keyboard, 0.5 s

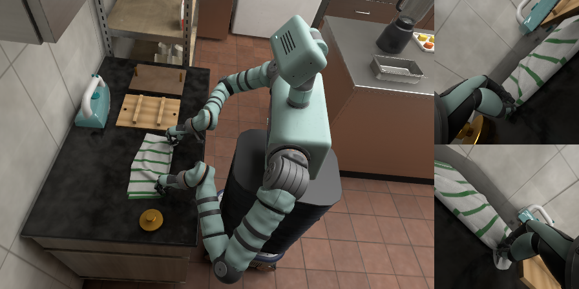R -80 917 704, -24 97 1, -97 -24 5, 0, tips 14 31 105, 18 42 105, 3 40 105. L -89 917 481, -25 97 1, 97 25 -4, 0, tips 13 -32 104, 18 -44 105, 3 -41 104. Base. Camera 935, 10 79 61, 99 -12 0

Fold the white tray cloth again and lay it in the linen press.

R> a2 r30 s11 i1 q8 l1 z37 thumb -1 -13 0 index -2 10 -2 middle 0 11 -1 L> a10 r30 w11 k1 e8 l1 z37 thumb 0 14 1 index -1 -12 0 middle 1 -10 0
